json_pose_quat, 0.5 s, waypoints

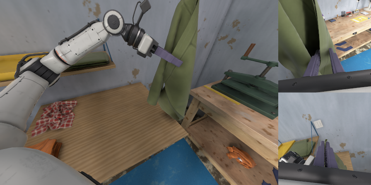R 600 81 1453, 41 86 -31, 71 -51 -47, 3. L 550 65 1255, 41 -78 -47, -89 -46 0, 29. Base. Head 26 37. Camera 148 38 1381, 72 35 -61, 44 -90 0
{"right": {"position": [0.600, 0.081, 1.453], "rotation": [0.431, -0.772, -0.239, -0.400], "gripper": 0.003}, "left": {"position": [0.550, 0.065, 1.255], "rotation": [0.268, 0.733, -0.442, 0.442], "gripper": 0.029}, "base": [0.000, 0.000, 0.000], "head": [0.452, 0.651]}

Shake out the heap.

{"right": {"position": [0.600, 0.081, 1.454], "rotation": [0.432, -0.772, -0.239, -0.400]}, "left": {"position": [0.549, 0.070, 1.232], "rotation": [0.264, 0.737, -0.442, 0.437], "gripper": 0.028}}
